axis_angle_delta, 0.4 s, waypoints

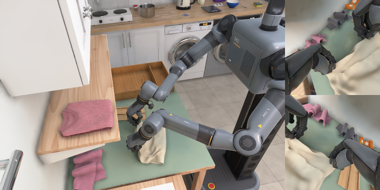R 628 -21 882, -15 9 -99, 98 -9 -15, 0, tips 17 45 120, 24 56 124, 6 56 123, -13 53 121. L 643 133 875, -17 -5 -98, -96 21 16, 0, tips 17 -44 121, 24 -57 124, 6 -53 122, -14 -43 57. Base. Camera 681 720 1699, -9 -76 -64, -99 16 -5

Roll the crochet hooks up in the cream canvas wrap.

right position: -1.1 0.2 1.6; rotation: 0.27 0.86 -0.43 3.0; thumb: 0.3 1.6 -0.8; index: -0.1 -1.1 -0.4; middle: 0.0 -0.5 -0.2; ring: 0.0 0.1 0.0
left position: -0.8 0.1 1.2; rotation: 0.09 0.80 -0.60 4.0; thumb: 0.3 -1.8 -0.8; index: -0.1 1.1 -0.4; middle: 0.0 0.6 -0.3; ring: 0.0 0.0 0.0
base: 0.0 0.0 0.0
